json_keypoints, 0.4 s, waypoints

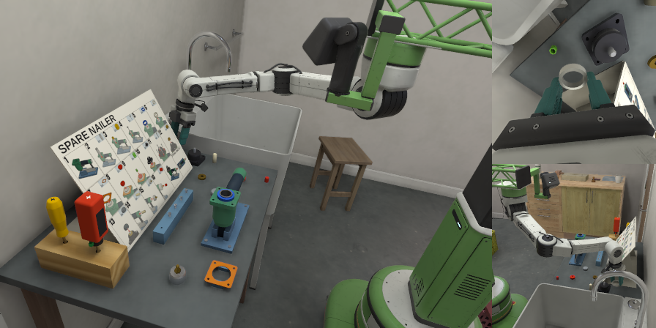R 968 -76 80, 13 14 -98, -91 40 -6, 44. Base. Camera 465 900 657, 19 -83 -52, -95 -29 11
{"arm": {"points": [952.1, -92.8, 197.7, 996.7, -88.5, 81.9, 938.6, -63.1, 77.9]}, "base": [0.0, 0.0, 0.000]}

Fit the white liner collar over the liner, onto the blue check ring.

{"arm": {"points": [938.7, -90.6, 266.5, 977.8, -79.5, 150.5, 924.6, -81.7, 144.7]}, "base": [0.2, 0.2, 0.000]}
